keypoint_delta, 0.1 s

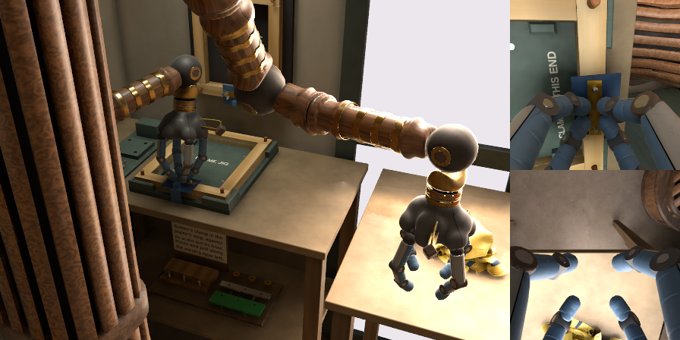R 323 758 840, 0 100 0, -38 0 93, 65, tips 0 -42 179, 42 0 179, 0 42 179, -42 0 179. L -209 830 1334, -10 97 -23, 38 -18 -91, 16, tips 0 17 178, 18 -3 178, 2 -19 178, -18 2 178. Base. Camera 895, -1 52 85, 100 1 0

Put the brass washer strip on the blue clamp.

R500500500502500496499500505t500500500i499500500m500500500r500500500 L500501500504497490496501510t500508500i507503500m498493500r493498499
